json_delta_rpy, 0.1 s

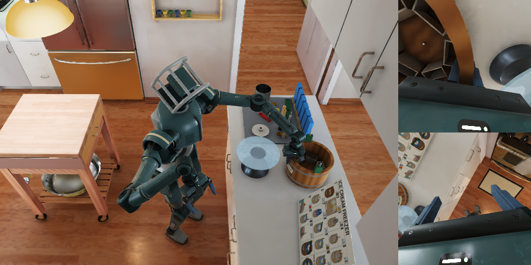R 390 -380 372, 42 0 -91, -32 -94 -15, 110. L 619 237 94, 0 0 -100, -88 -47 0, 16. Base. Camera 708 -966 1507, -34 59 -73, 87 50 0

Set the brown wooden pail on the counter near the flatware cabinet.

{"left": {"position": {"x": -0.1, "y": 0.2, "z": 5.8}, "grip": 0.06}}
